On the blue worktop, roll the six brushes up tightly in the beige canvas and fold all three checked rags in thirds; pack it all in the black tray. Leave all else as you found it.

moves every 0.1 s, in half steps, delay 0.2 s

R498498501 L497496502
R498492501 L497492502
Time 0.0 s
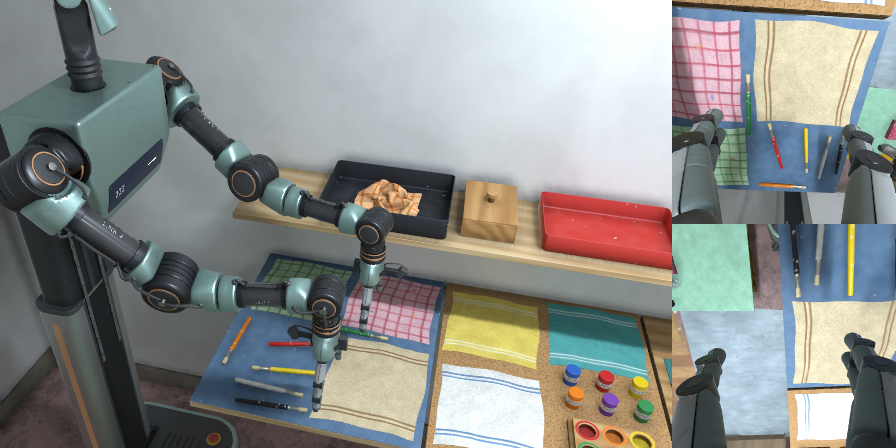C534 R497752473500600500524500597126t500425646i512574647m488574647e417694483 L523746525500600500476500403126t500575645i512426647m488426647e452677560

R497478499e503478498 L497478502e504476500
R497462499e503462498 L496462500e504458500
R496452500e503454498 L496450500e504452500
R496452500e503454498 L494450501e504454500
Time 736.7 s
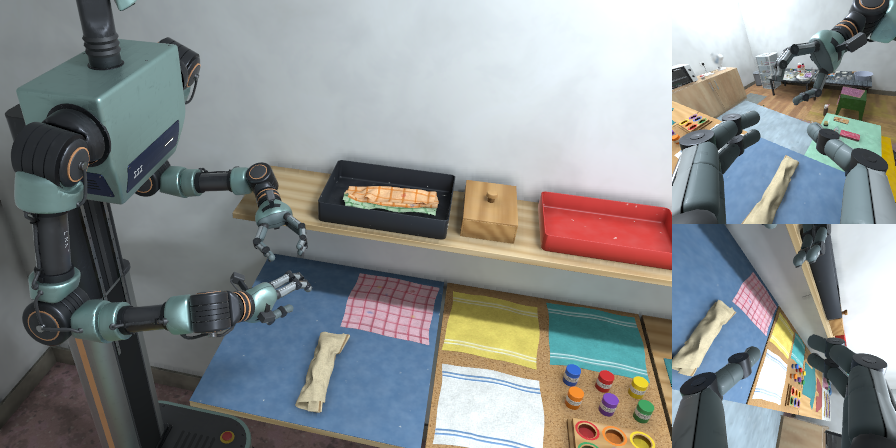C534 R478713492563542566547412511052t500465646i512534647m488534647e364700466 L470708528530527408405517474052t500535645i512466646m488466646e374696598

R454520504505502497500 L438508513
R439528506506504494500 L424514516
R422536506505506493500 L412516519497498499500
R413538509507506492500 L414518520
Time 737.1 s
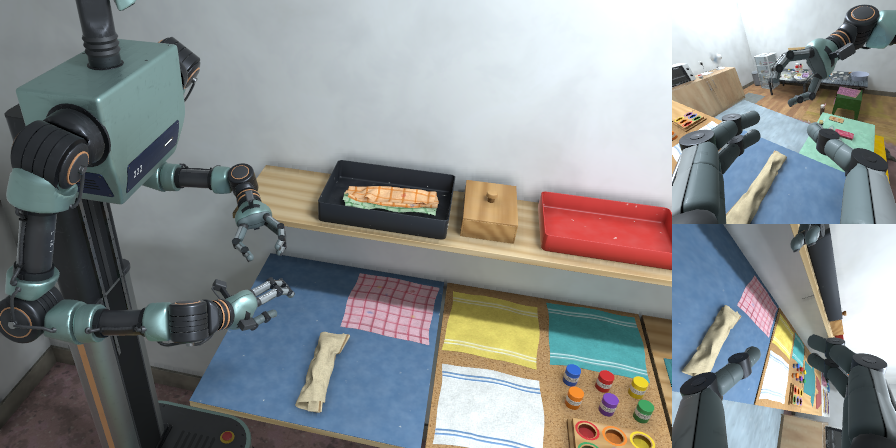C534 R467717493565537566544411507052t500465646i512534647m488534647e350696464 L456710531530526408405517474052t500535645i512466646m488466646e360689600

R413538509507504492500 L428520516
R418538510505504493500 L448522514501500502500
R425536511505504493500 L464524514499498503500
R430534511504502491500 L472524516
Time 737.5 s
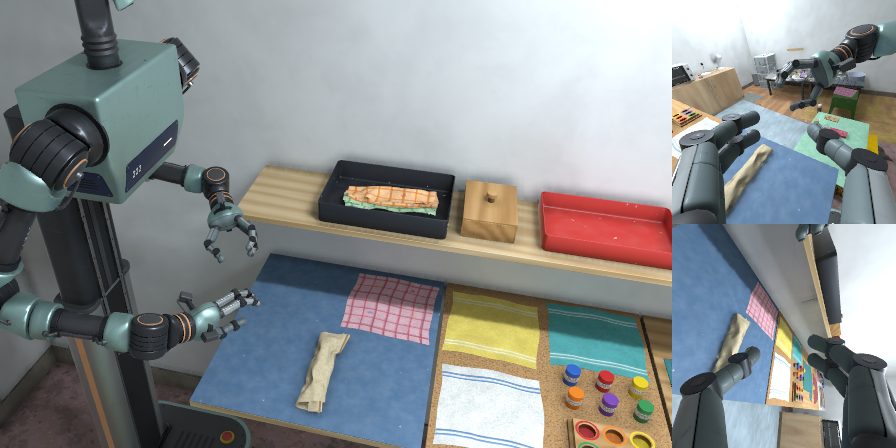C534 R448726495570530565539408501052t500465646i512534647m488534647e332687465 L440715535531526409405516472052t500535645i512466646m488466646e347678601

R431532512504500491500 L473524521501498502500
R434528513504500491500 L471526526
R435526515504500491500 L473526529501498502500
R440524516502500492500 L477528532502496503500
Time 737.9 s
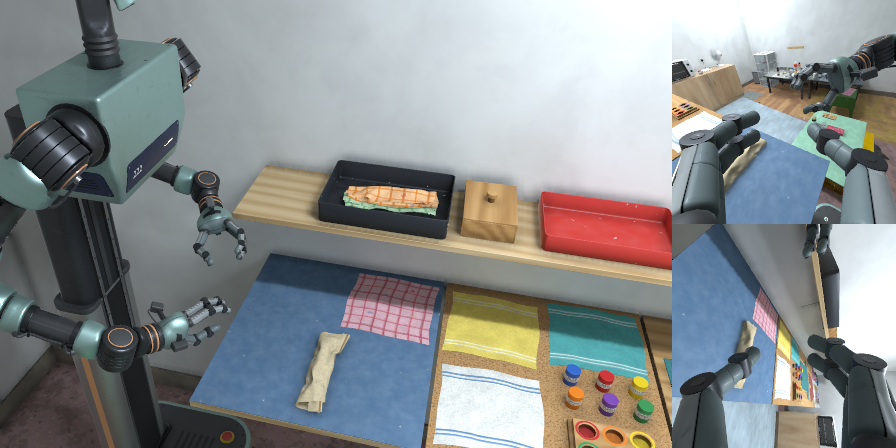C534 R433733497573523565533406497052t500465646i512534647m488534647e322680468 L433720539532526409406515471052t500535645i512466646m488466646e344673608

R447522517502500492500 L481528532504496502500
R451520515500498493500 L485526534504496502500
R455518514500498493500 L490526534504498502500
R460516514500498493500 L491526533504498502500
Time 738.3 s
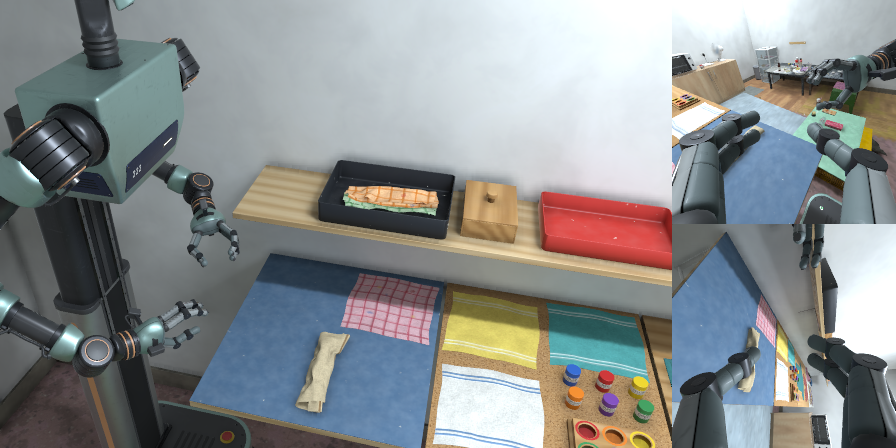C534 R421737500574518565527404496052t500465646i512534647m488534647e318676472 L429726546534528411406514469052t500535645i512466646m488466646e343669617

R462514515501498495500 L494524534502496503500
R468512512501498495500 L497522532502496503500
R472510512501498495500 L498520529504498502500
R475510512500498496500 L501518525504498502500
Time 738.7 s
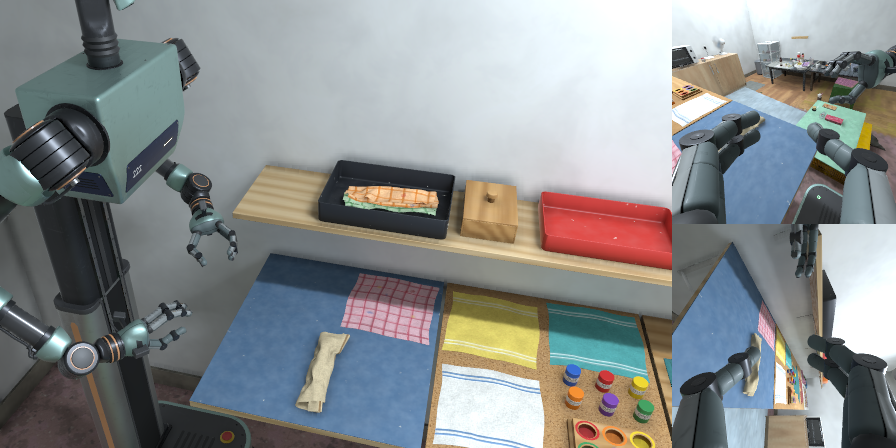C534 R412741503574513566522403495052t500465646i512534647m488534647e316674475 L427732553535531412407513467052t500535645i512466646m488466646e346667626

R478508510 L502518524504496502500
R480506509501500497500 L504516523
R484504509500498496500 L503514521502498503500
R484506509 L505514520504498502500
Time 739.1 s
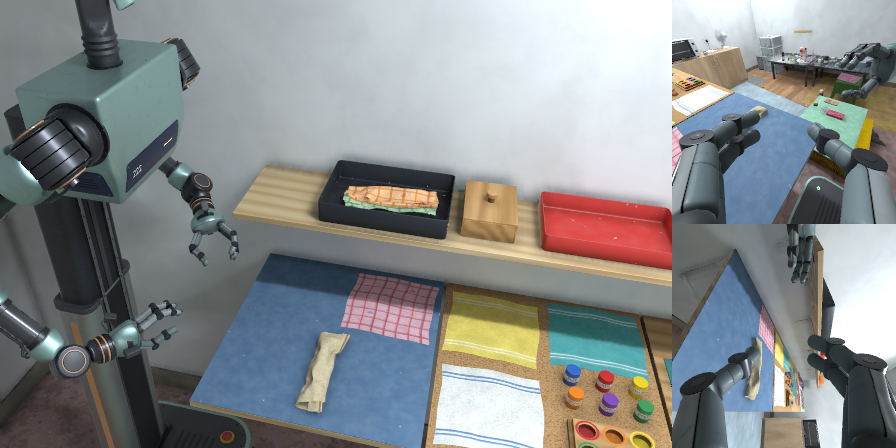C534 R407742506574511566519402495052t500465646i512534647m488534647e316674477 L427736559537534413407512465052t500535645i512466646m488466646e348667632

R488504507501498497500 L506512518
R493502504 L504508511
hold
hold
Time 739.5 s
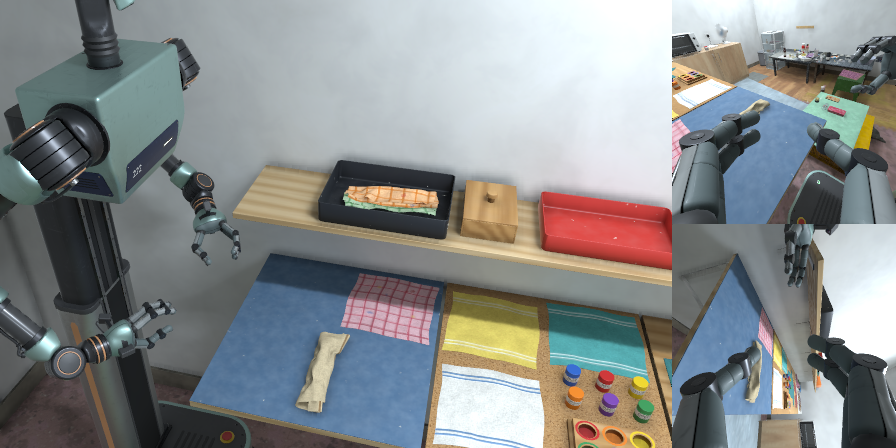C534 R404743508573509567517402496052t500465646i512534647m488534647e315674479 L428738563537535414407512465052t500535645i512466646m488466646e350666635

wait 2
R502500499
R503502498 L505500497
R506502499
hold
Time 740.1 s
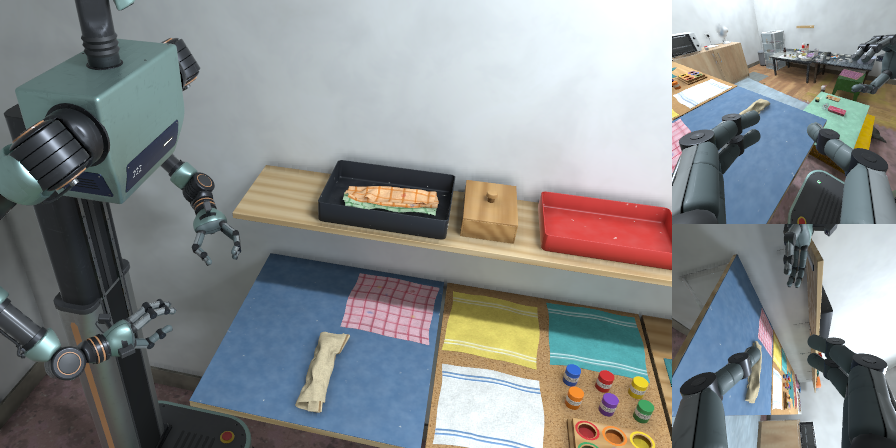C534 R404743507573509567517402496052t500465646i512534647m488534647e316674479 L428738563537535414407512465052t500535645i512466646m488466646e350667635

hold
hold
R502502499 L502502499
R502512499e500512500 L502512499e500512500
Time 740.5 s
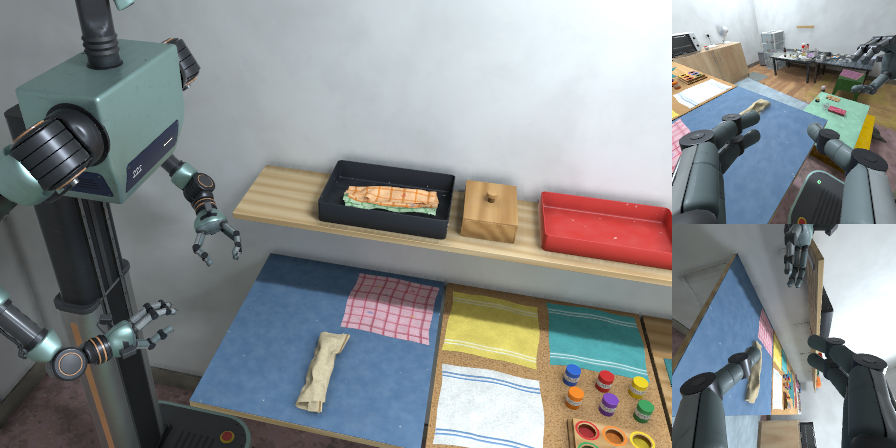C534 R404744507573509567517402496052t500465646i512534647m488534647e316674479 L428739562537535414407512465052t500535645i512466646m488466646e350667635

R502524499e497524499 L502524499e500526500
R502536499e498536501 L502536499e500538500
R500546500e503544501 L502546499e501544497
R502552499e505550501 L502554499e501550495
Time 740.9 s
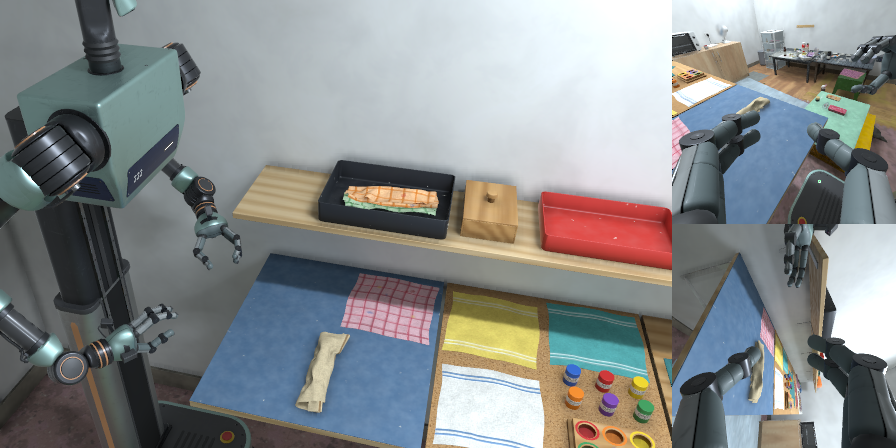C534 R404749507573510567517402496052t500465646i512534647m488534647e316679479 L428744562537535414407512465052t500535645i512466646m488466646e350672635

R502546499e503544501 L503546501e502544499
R502540499e500540500 L503540501e501540502
R502538499e500540500 L500538500e500538500
R502540499e500540500 L500542500e499540498
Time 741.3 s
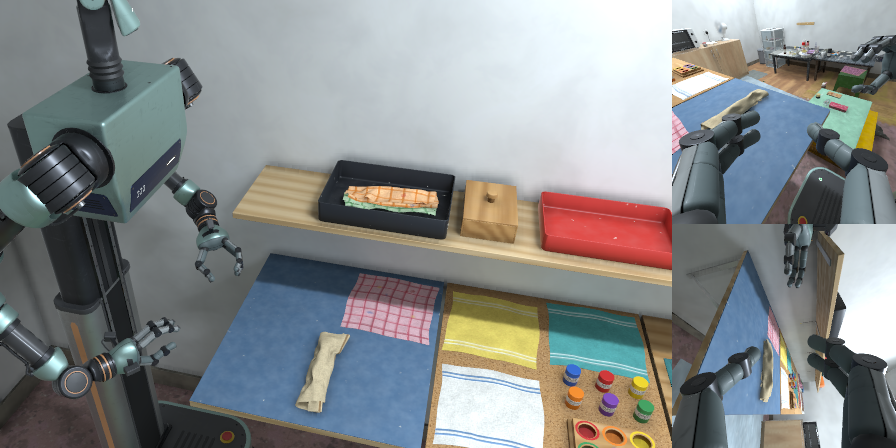C534 R404759507573509567517402495052t500465646i512534647m488534647e317689479 L428754562537535414407512465052t500535645i512466646m488466646e351682634

R502538499e498538501 L502538499e498538501
R502540499e500540500 L502538499e500540500
R502540499e500540500 L502538499e500540500
R503536501e498538501 L502536499e499538503
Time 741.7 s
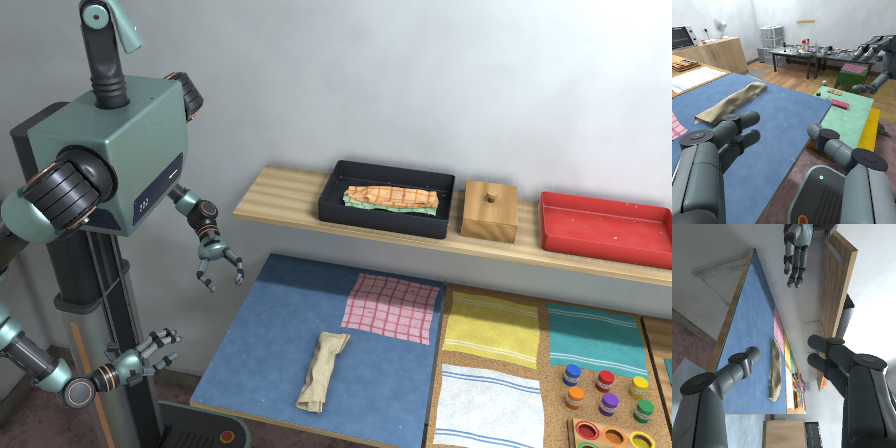C534 R404768507573509567517402496052t500465646i512534647m488534647e317698479 L428763562537535414407512465052t500535645i512466646m488466646e351691634

R501538502e498538501 L502538499e499540503
R500542500e500542500 L500544500e500542500
R502538499e497538499 L500538500e499538503
R502528499e492532498 L502528499e498532508
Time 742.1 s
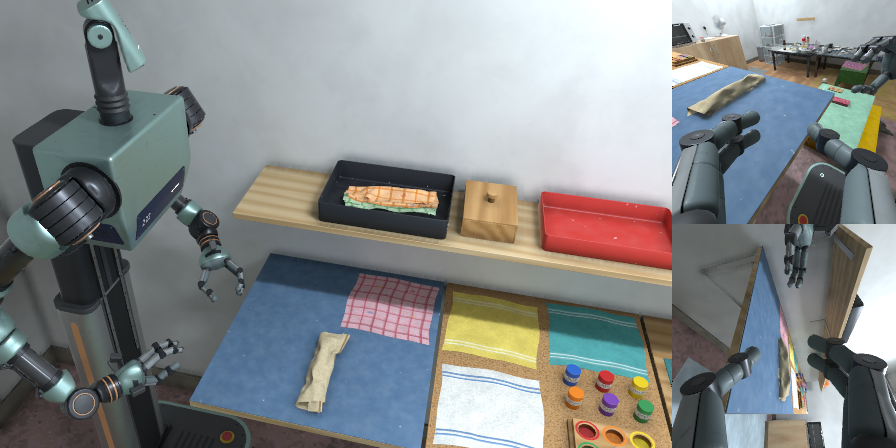C534 R404777507573509567517402496052t500465646i512534647m488534647e317707479 L428772562537535414407512465052t500535645i512466646m488466646e351700634

R502514499e492518498 L503514501e500518507
hold
R500500500
hold
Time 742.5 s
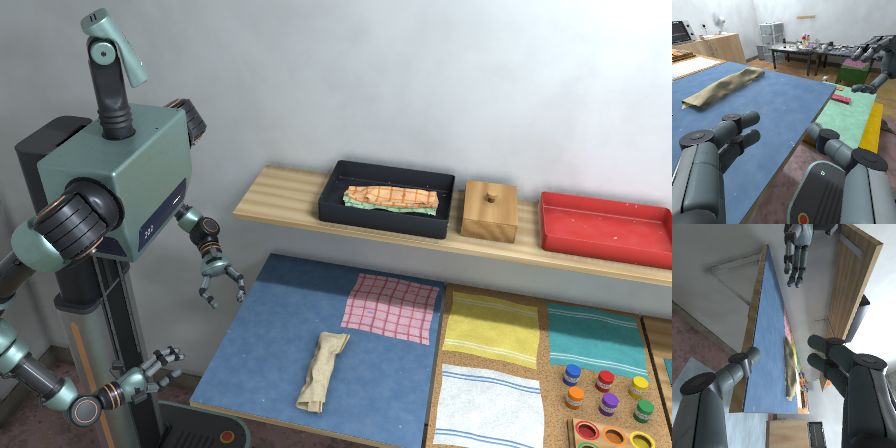C534 R404781507573510567517402496052t500465646i512534647m488534647e316712479 L428776562537535414407512465052t500535645i512466646m488466646e350704635

hold
hold
L518500511503488505500
L536500523505476509500
L546500527506472510500
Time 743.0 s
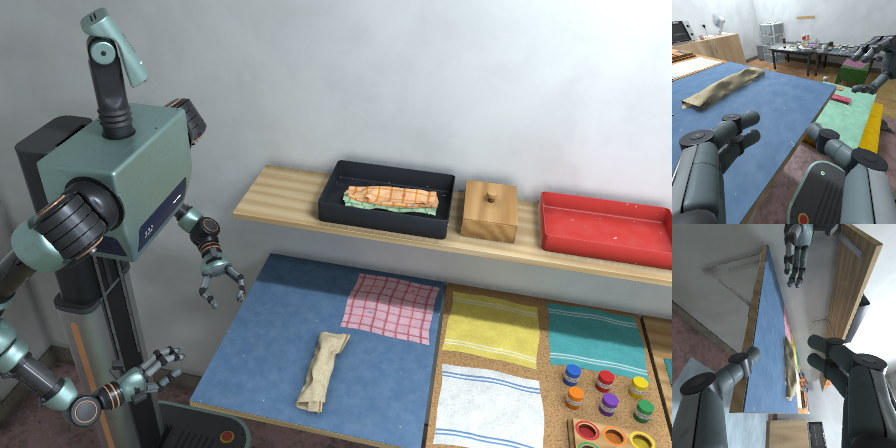C534 R404781507573509567517402496052t500465646i512534647m488534647e316712479 L429776563538536415408512464052t500535645i512466646m488466646e350704635

L549502525506472510500
L555502523506472510500
L557502522503472510500
L560502520503474510500
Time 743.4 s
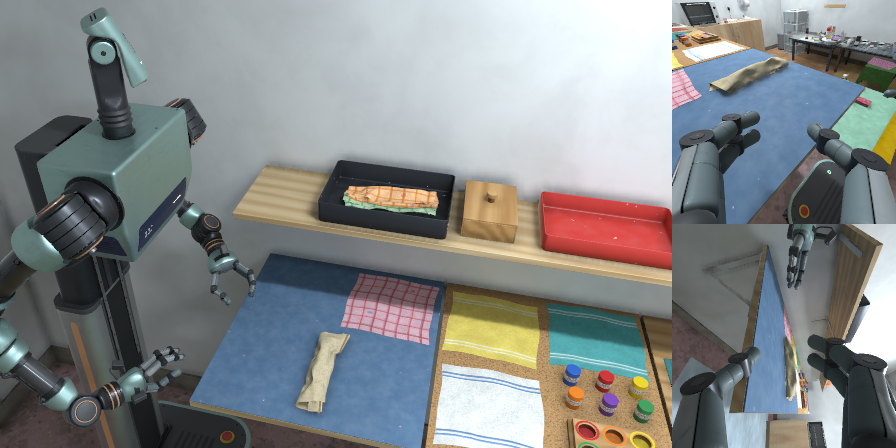C534 R404781507573509567517402496052t500465646i512534647m488534647e316712479 L439776569551543426416506446052t500535645i512466646m488466646e352704637

L561504518503476510500
L565502516501476509500
L568502514499476510500
L574504512499478510500
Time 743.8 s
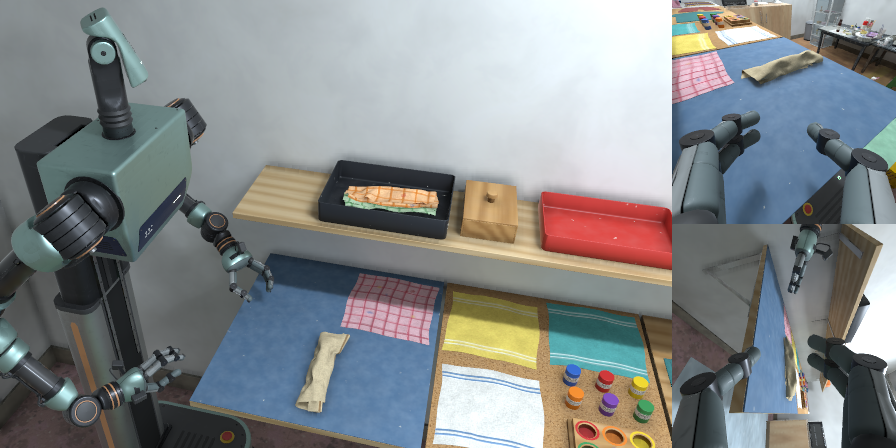C534 R404781507573509567517402496052t500465646i512534647m488534647e316712479 L452777573561548437428502431052t500535645i512466646m488466646e356708637

L581506513499478510500
L590508512499478510500
L598508510497476511500
L602508508496478509500
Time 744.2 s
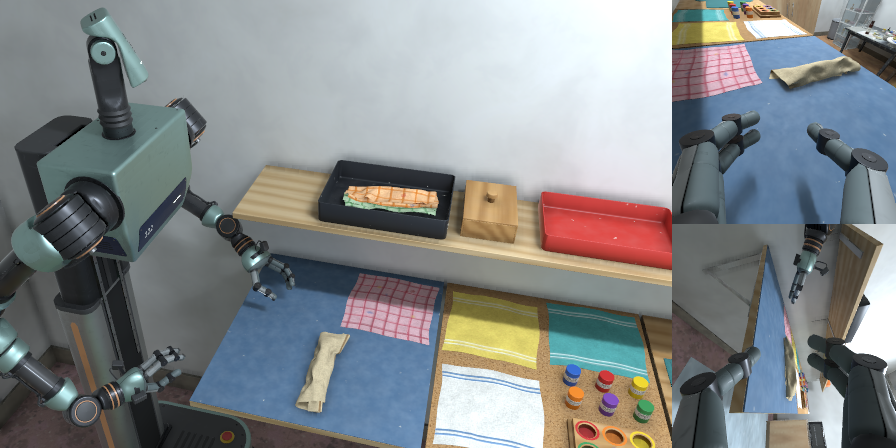C534 R404781507573509567517402496052t500465646i512534647m488534647e316712479 L470778576567552447440497420052t500535645i512466646m488466646e365718635

L605510506496480509500
L603512503496480509500
L600512502495482507500
L594510499497486506500
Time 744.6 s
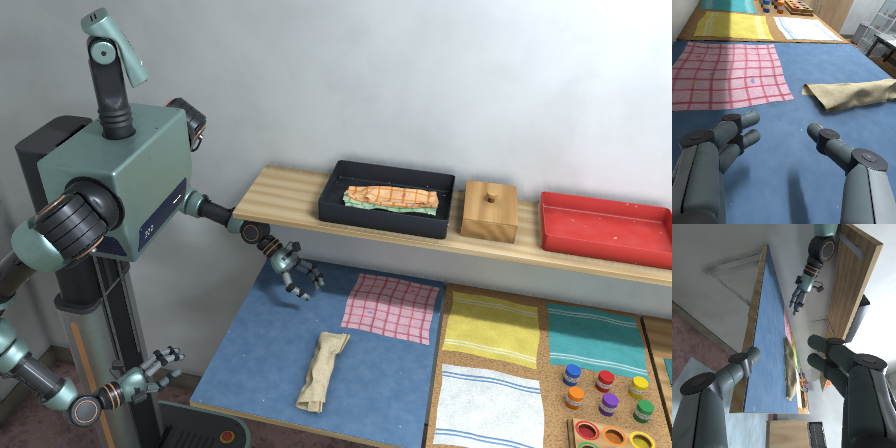C534 R404781507573510567517402496052t500465646i512534647m488534647e316712479 L492780578571555456453490412052t500535645i512466646m488466646e380729628

L586510496497488506500
L580510495498488504500
L577510493497490502500
L574512492498492504500
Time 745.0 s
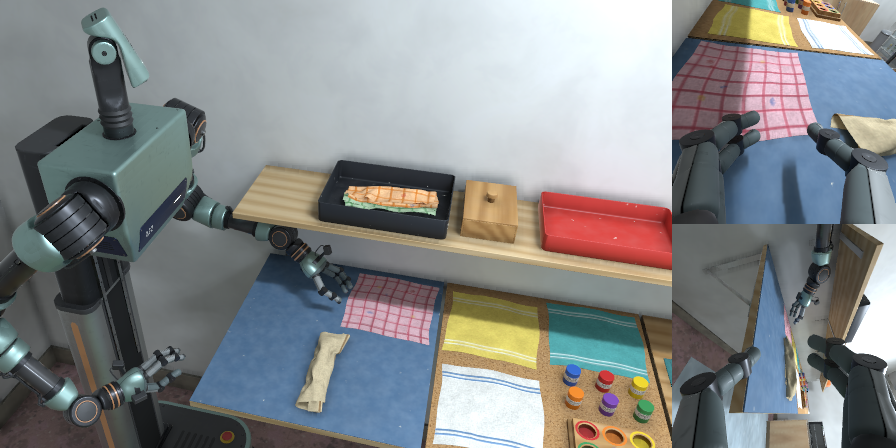C534 R404781507573510567517402496052t500465646i512534647m488534647e316712479 L512783578573557462463485408052t500535645i512466646m488466646e396736620

L567514491498494504500
L553512492498494501500
L539512496
L523512496
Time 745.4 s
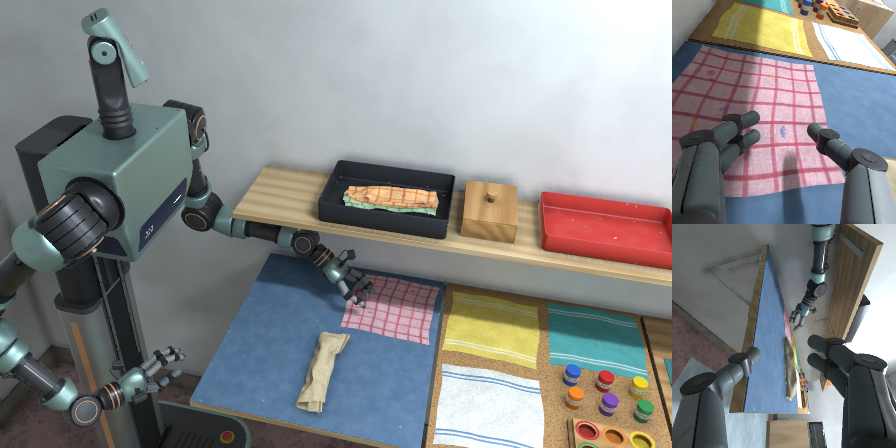C534 R405781507573510567517402496052t500465646i512534647m488534647e316712479 L528786576573558465469482407052t500535645i512466646m488466646e410738613

L512512497
L506512499
L503512501
L500510500
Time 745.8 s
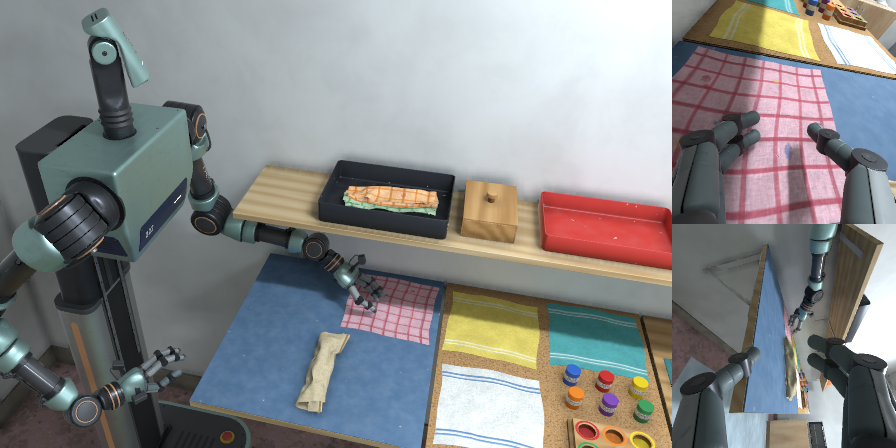C534 R405781507573510567517402496052t500465646i512534647m488534647e316712479 L533789576574558466470483406052t500535645i512466646m488466646e414738611

L500508500
L497508499
L497508499499500503500
Lm500499501
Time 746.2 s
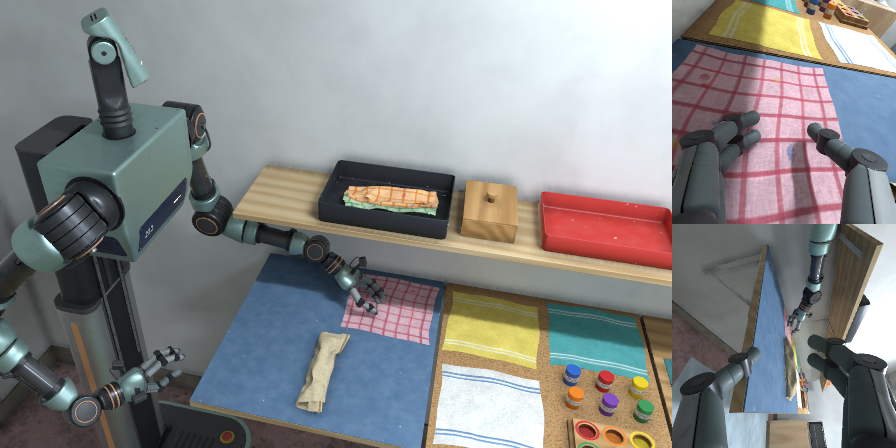C534 R404781507573509567517402496052t500465646i512534647m488534647e316712479 L533790576574557466470483406051t500535645i512466646m488467646e414738610

hold
hold
L494508501
L489508502
L481508504m500499501
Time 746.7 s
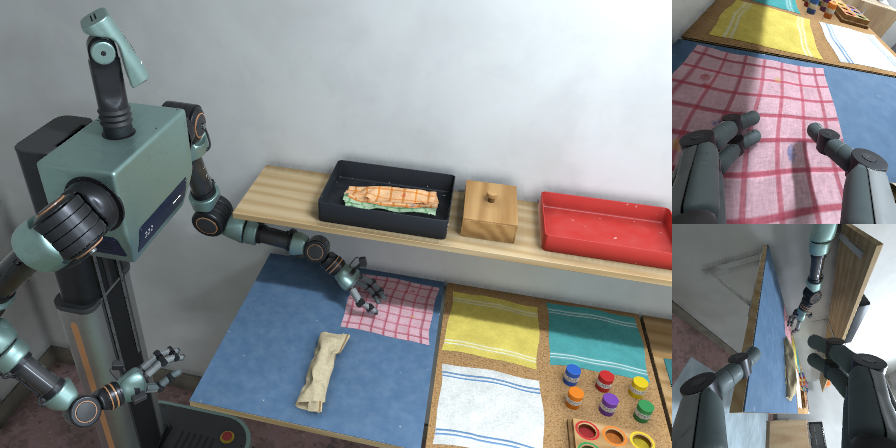C534 R404781507573509567517402496052t500465646i512534647m488534647e316712479 L533790576574558466470483406051t500535645i512466646m488467646e414738610

L473508506500500504500
L466508508m500498501
L461508509499500505500
L456508512500500507500m500497501
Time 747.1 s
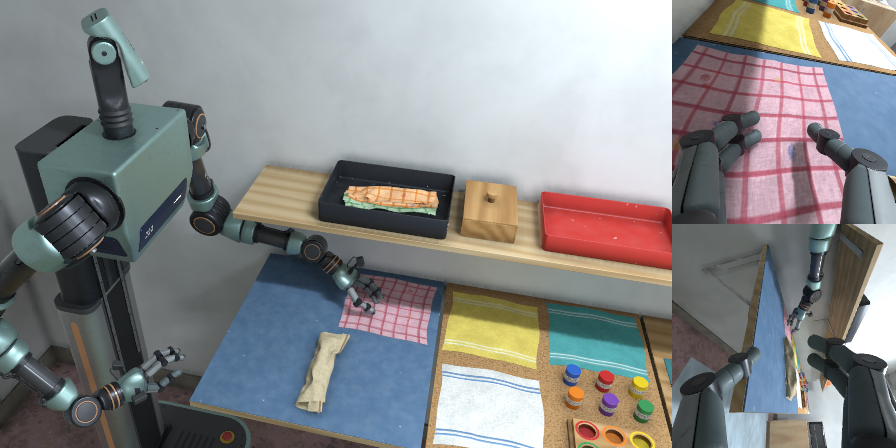C534 R404781507573509567517402496052t500465646i512534647m488534647e316712479 L530790576574558466470484406051t500535645i512466646m488468647e410738612

L451508512
L448508514499500505500m500496501
L445508513500500507500
L445508513m500496501
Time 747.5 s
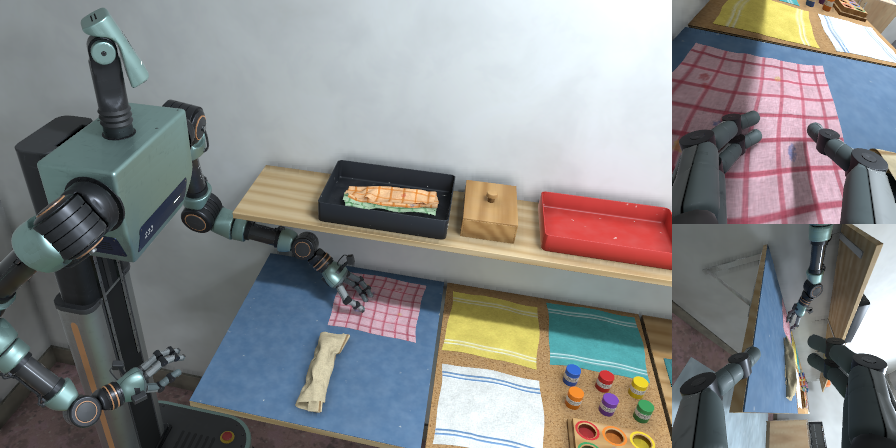C534 R404781507573509567517402496052t500465646i512534647m488534647e316712479 L521790578573560466470483406051t500535645i512466646m488467647e402737616

L444508514501502506500m500496501
L444508514501502506500
L445508513500500507500m500496500
L444510514500500507500m500496500
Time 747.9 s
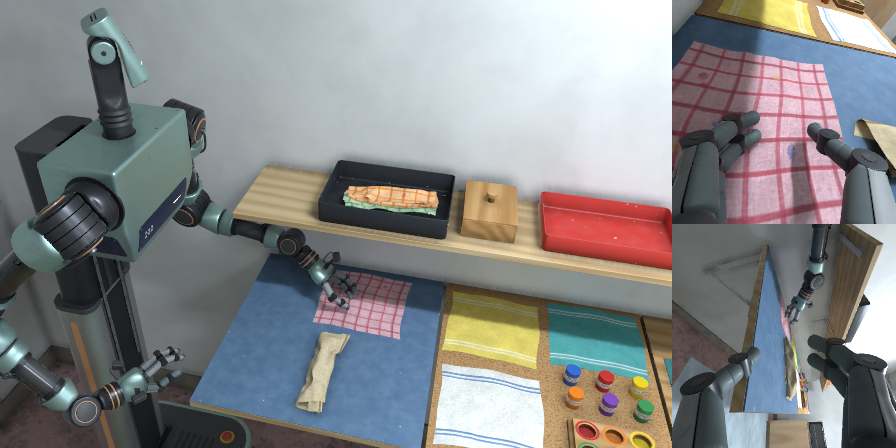C534 R404781507573509567517402496052t500465646i512534647m488534647e316712479 L511790581571562466470484406051t500535645i512466646m488467647e393735621

L445510513500500507500
L450508513500500507500
L454508513
L462508510500500504500
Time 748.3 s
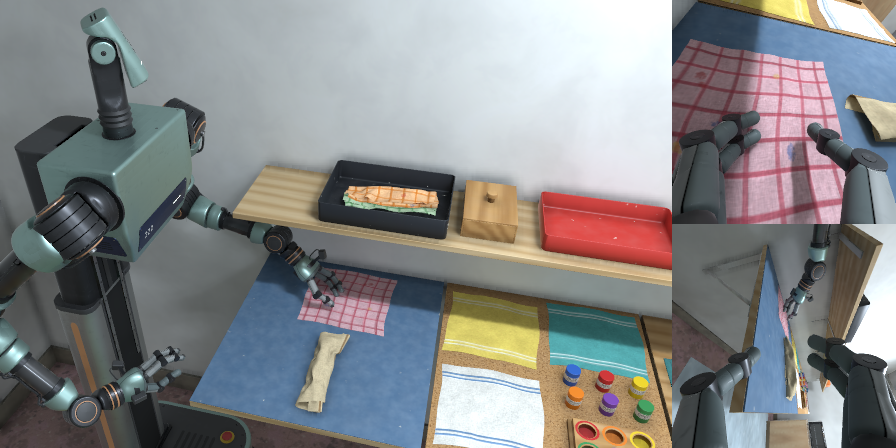C534 R404781507573509567517402496052t500465646i512534647m488534647e316712479 L500790583569564466470483406052t500535645i512466646m488466647e385732626

L468508509499500505500
L476508507499500505500
L481510504
L488510503
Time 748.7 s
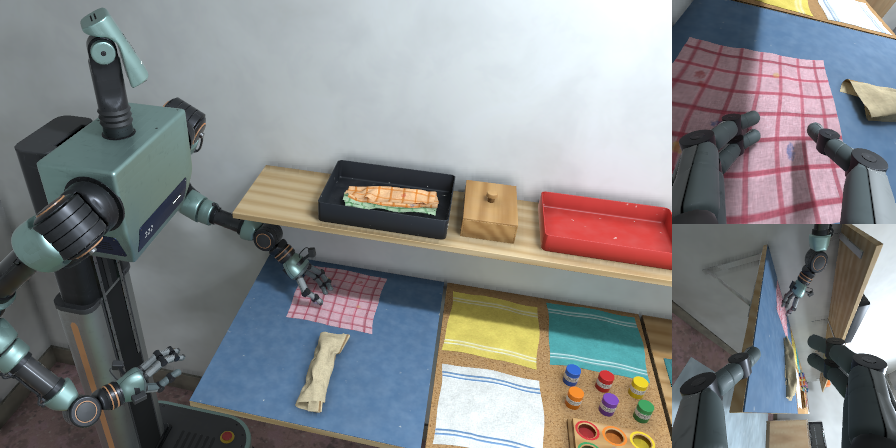C534 R404781507573509567517402496052t500465646i512534647m488534647e316712479 L493790585568565466470483406052t500535645i512466646m488466647e381729629

hold
hold
hold
hold
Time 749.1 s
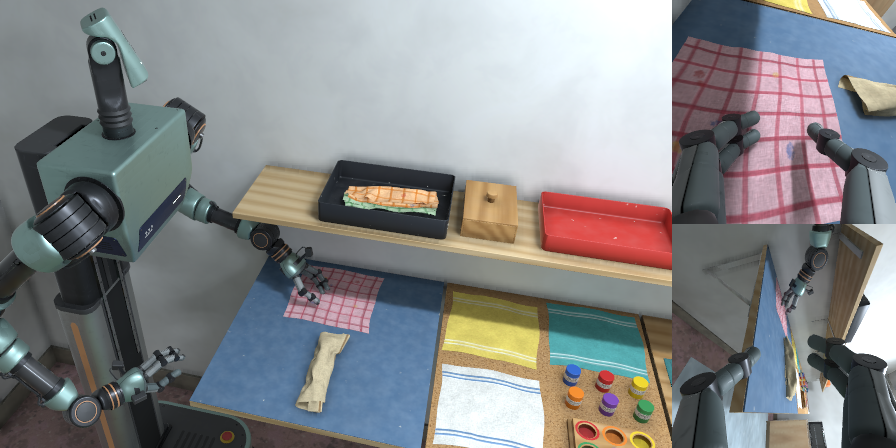C534 R404781507573509567517402496052t500465646i512534647m488534647e316712479 L492790585568565466469483406052t500535645i512466646m488466647e380729629

L490508503
L484508505500500507500
L476508507
L468508509501500506500
L460508511501500506500
L454508513501500509500
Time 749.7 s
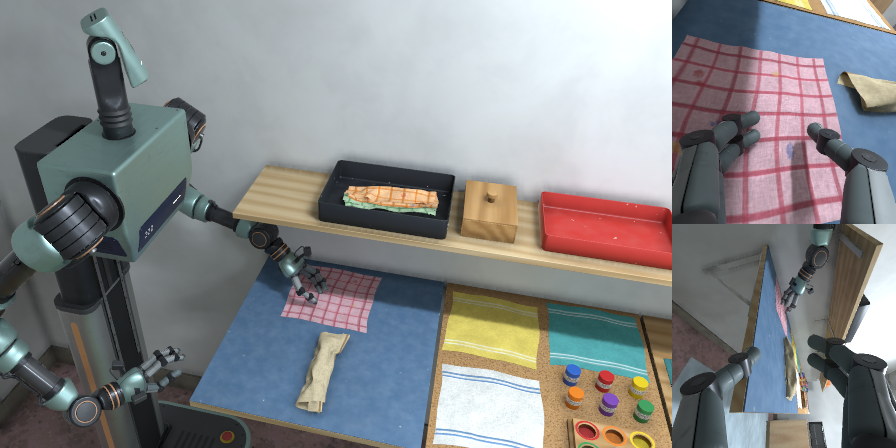C534 R404781507573509567517402496052t500465646i512534647m488534647e316712479 L489790586567566466469483406052t500535645i512466646m488466647e378727631

L450506513499500510500
L446508515501500509500
L445508513501500509500
L444508514502500511500
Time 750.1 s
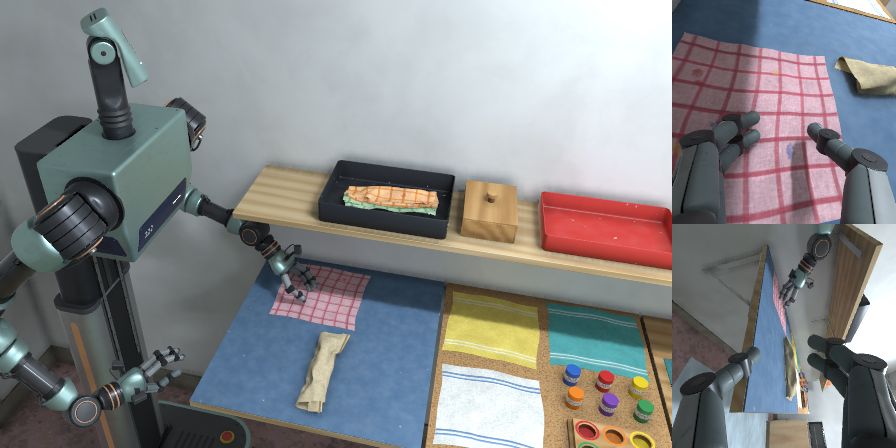C534 R404781507573509567517402496052t500465646i512534647m488534647e316712479 L480790588564569467470483406052t500535645i512466646m488466647e372722635

L445508513502500511500m500498501
L446508515501500509500
L451508515501500509500
L454508513501500509500
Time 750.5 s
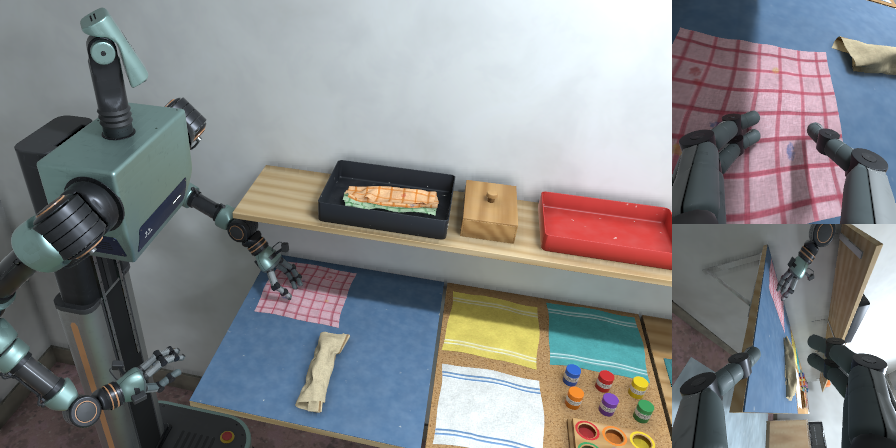C534 R404781507573509567517402496052t500465646i512534647m488534647e316712479 L469790591561573468470483406052t500535645i512466646m488466646e366715640

L459506510500500507500m500496501
L466506508500500507500
L474508508
L481508507500500504500
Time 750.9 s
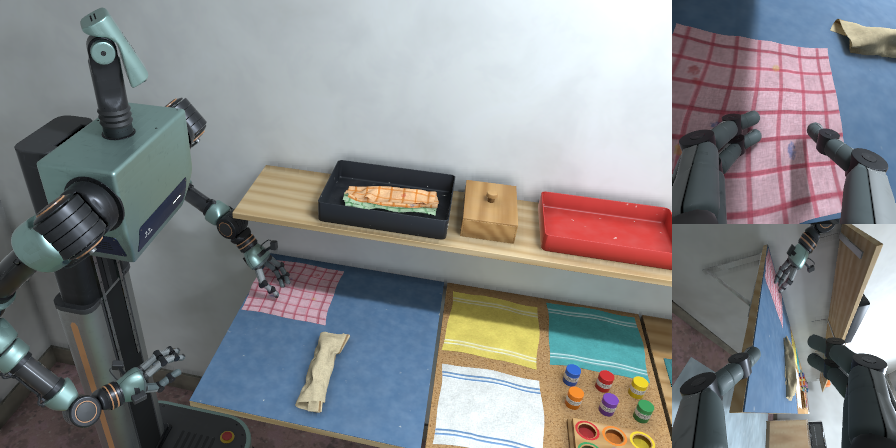C534 R404781507573509567517402496052t500465646i512534647m488534647e316712479 L460790593558575468470483406051t500535645i512466646m488467647e363709643

L485508506
L489508504m500495500
L490508503499500505500
Lm500495501
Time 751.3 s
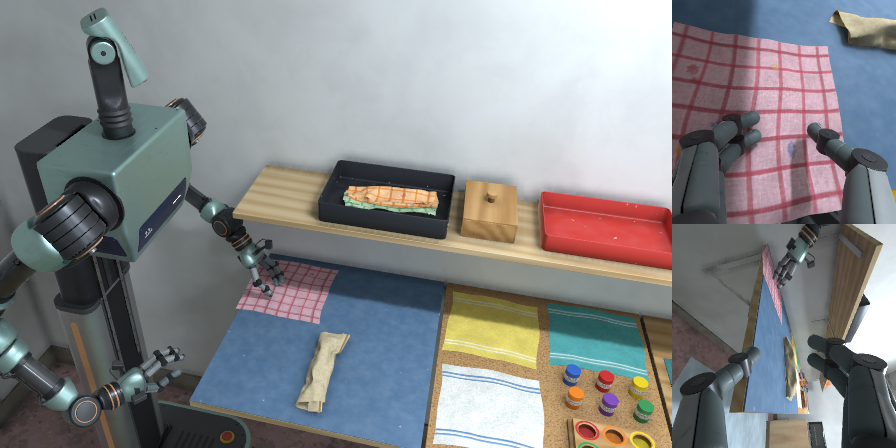C534 R404781507573509567517402496052t500465646i512534647m488534647e316712479 L457790594557576468469484406051t500535645i512466646m488467647e362708644

Lm500495501
L498506504499498503500
hold
L497506502
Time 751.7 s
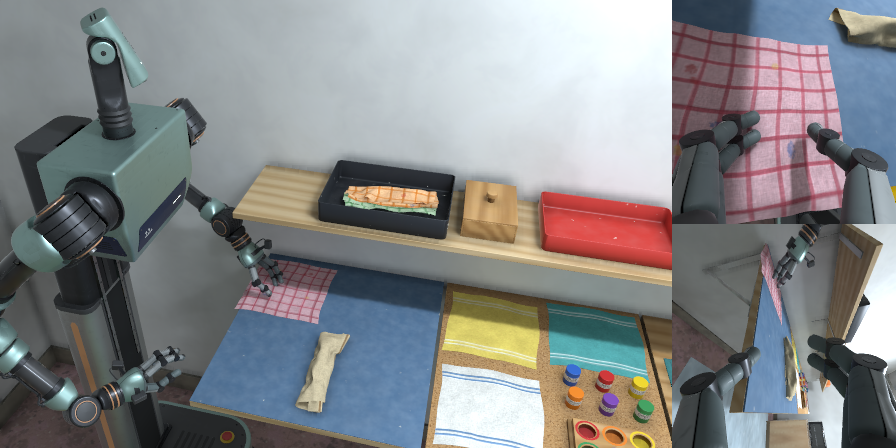C534 R404781507573509567517402496052t500465646i512534647m488534647e316712479 L457790594556576468469483406051t500535645i512466646m488466646e362707645

L496506500
L494500494499502503500m500494502
L493492483499504503500
L493492472499510503500
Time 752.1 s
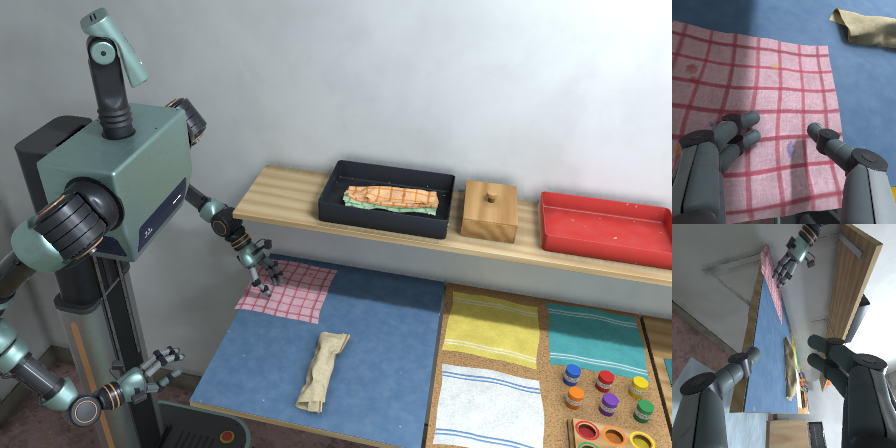C534 R404781507573509567517402496052t500465646i512534647m488534647e316712479 L456790593556576468469483406052t500535645i512466646m488465647e362707644

L494496462499516503500m500501500
L495498455499526503500m500504499
L496500454502532503500m500505499
L499500462502530503500
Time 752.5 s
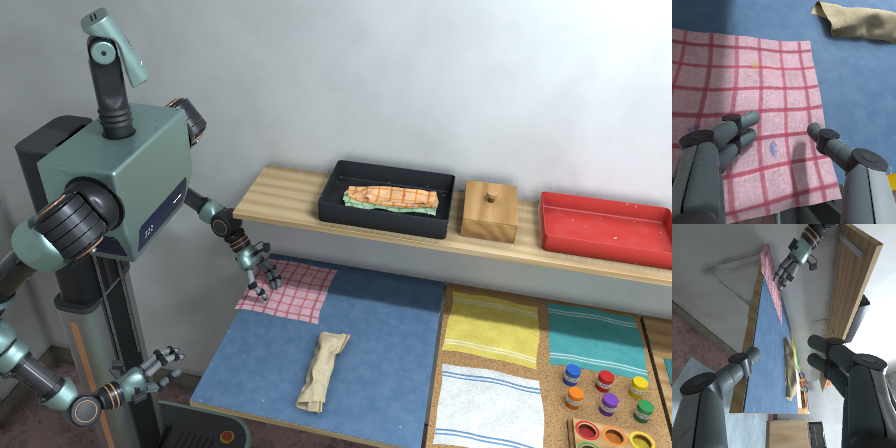C534 R404781507573509567517402496052t500465646i512534647m488534647e316712479 L455789586550577461458483411053t500535645i512466646m488462648e360711639

L500498472499526503500
L499498478499524503500
L500500479501522502500
L500500484501522502500
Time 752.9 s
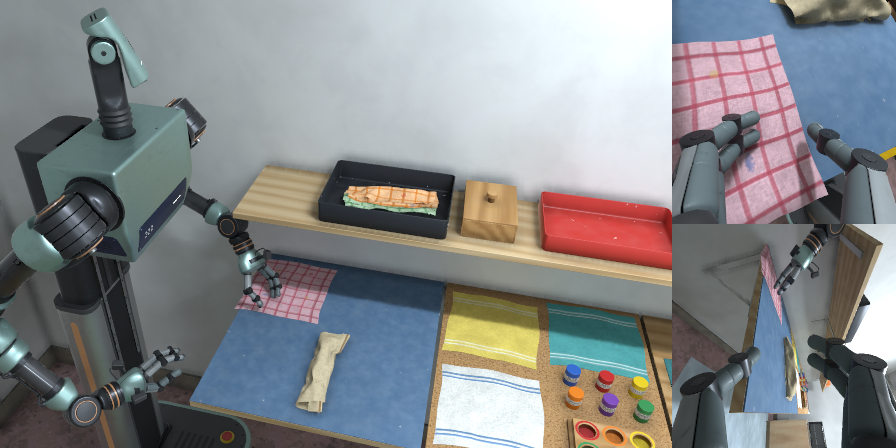C534 R404781507573510567517402496052t500465646i512534647m488534647e316712479 L454789578540578453441482421052t500535645i512466646m488466647e363715637

L502500487501520502500
L501500490501520502500
L501498490501522502500
L501498495502522503500
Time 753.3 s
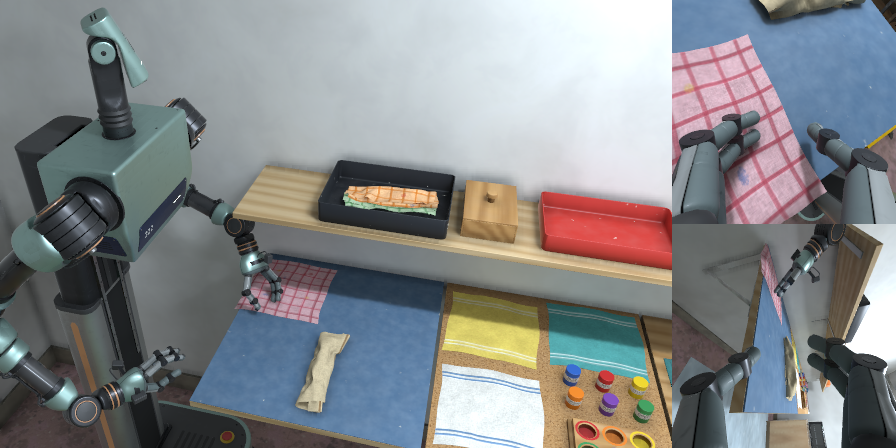C534 R404781507573509567517402496052t500465646i512534647m488534647e316712479 L454789575532579448430482431052t500535645i512466646m488466647e367717637

L502500499503522501500
L501500502503522501500
L500500500501522502500
L500500500501524502500
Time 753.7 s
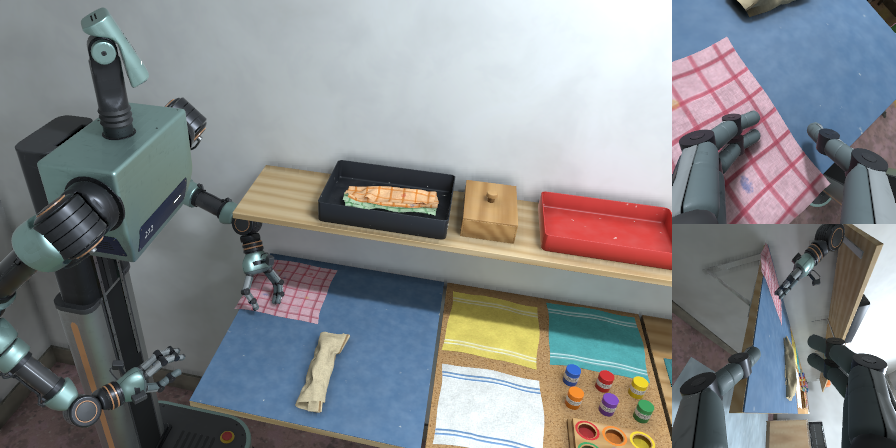C534 R404781507573509567517402496052t500465646i512534647m488534647e316712479 L453789575522580445419483443052t500535645i512466646m488466647e372719639

L500500500501524502500
L500500500503524501500
L500500500503524501500
L500498500501524502500
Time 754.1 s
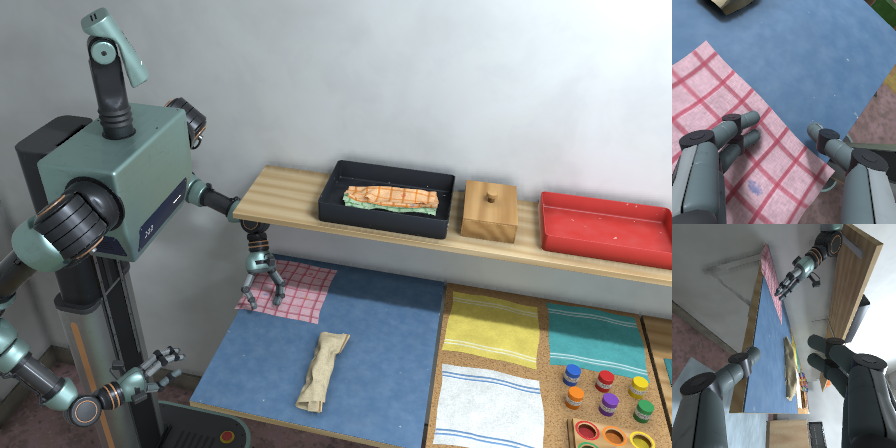C534 R404781507573510567517402496052t500465646i512534647m488534647e316712479 L453789575511581443411483458052t500535645i512466646m488466647e377721640

L500498500501524502500
L500500500503522501500
L500500500503522501500
L499500498503526501500
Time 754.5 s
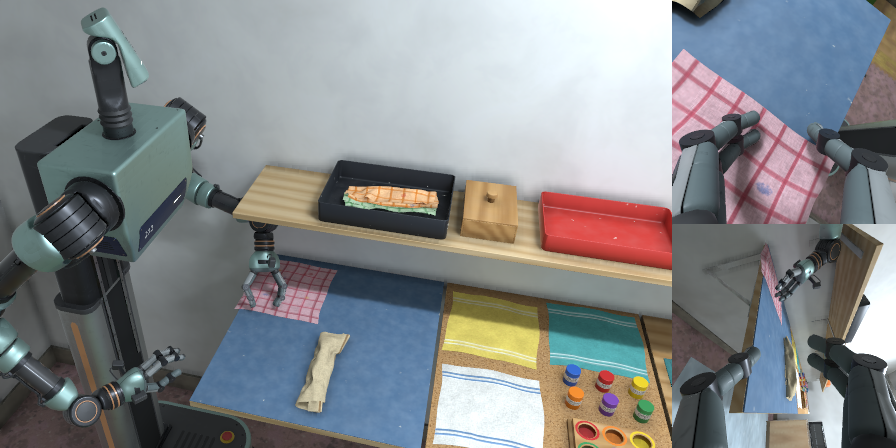C534 R404781507573510567517402496052t500465646i512534647m488534647e316712479 L453789575500582443405482475052t500535645i512466646m488466647e382723639

L499500498503528501500
L501504502503522501500
L503508505503516501500
L503508505503510501500
